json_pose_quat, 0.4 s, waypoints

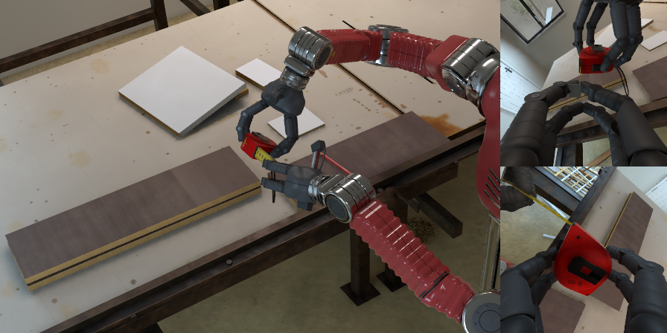R 428 -470 241, 61 2 -79, 47 -82 34, 61, tips 19 -40 146, 18 38 146, -18 38 146, -18 -41 146. L 462 -358 250, 17 -94 -31, -83 3 -55, 0, tips 18 0 143, 18 -11 144, -18 -5 145, -18 5 145. Camera 1077 814 1365, -33 -70 -64, -86 50 -9
{"right": {"position": [0.428, -0.470, 0.241], "rotation": [0.087, 0.901, 0.290, 0.311], "gripper": 0.061, "thumb": [0.019, -0.040, 0.146], "index": [0.018, 0.038, 0.146], "middle": [-0.018, 0.038, 0.146], "ring": [-0.018, -0.041, 0.146]}, "left": {"position": [0.462, -0.358, 0.250], "rotation": [0.220, 0.434, -0.683, 0.546], "gripper": 0.000, "thumb": [0.018, 0.000, 0.143], "index": [0.018, -0.011, 0.144], "middle": [-0.018, -0.005, 0.145], "ring": [-0.018, 0.005, 0.145]}}

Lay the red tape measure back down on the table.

{"right": {"position": [0.427, -0.470, 0.242], "rotation": [0.088, 0.903, 0.287, 0.308], "gripper": 0.047, "thumb": [0.019, -0.005, 0.136], "index": [0.022, -0.010, 0.126], "middle": [-0.014, -0.010, 0.127], "ring": [-0.014, 0.008, 0.127]}, "left": {"position": [0.459, -0.272, 0.258], "rotation": [0.219, 0.439, -0.680, 0.544], "thumb": [0.018, -0.024, 0.126], "index": [0.018, 0.026, 0.119], "middle": [-0.018, 0.034, 0.114], "ring": [-0.018, -0.034, 0.114]}}
